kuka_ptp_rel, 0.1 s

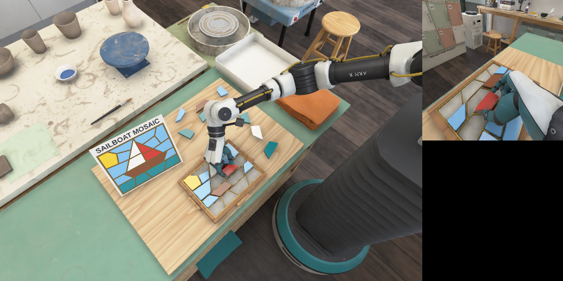R joints 10 51 70 95 -71 -32, 418 -448 55, -14 49 -86, 95 30 1, 28, tips 15 17 124, 15 74 125, 6 45 62, -10 42 56, -22 42 51. Torso joints 460. Base. Camera 701 -212 924, -32 -37 -87, -74 68 -1

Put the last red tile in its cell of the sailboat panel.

PTP_REL {A1 0.44, A2 -0.64, A3 -1.06, A4 -0.45, A5 -0.13, A6 -0.82}
GRIP(12.1)
